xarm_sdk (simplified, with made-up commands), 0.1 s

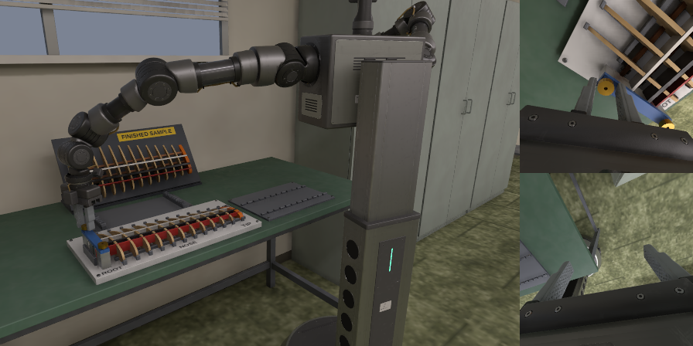R 492 -386 1128, 0 0 -100, 13 -99 0, 110. L 147 859 912, 0 0 -100, -77 -63 0, 31. Base. Camera -988 816 1383, 87 -39 -29, -41 -91 0
right.set_servo_cartesian([492.2, -385.9, 1127.6, 179.9, 0.0, 7.5])
right.set_gripper_position(850)
left.set_servo_cartesian([147.5, 858.7, 911.9, 179.8, 0.0, -50.8])
left.set_gripper_position(238)
base.move(0.0, 0.0, 0.0)

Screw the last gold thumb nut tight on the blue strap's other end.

right.set_servo_cartesian([492.4, -385.8, 1127.5, 179.9, 0.0, 7.5])
left.set_servo_cartesian([148.0, 858.8, 910.6, 179.8, 0.0, -39.5])
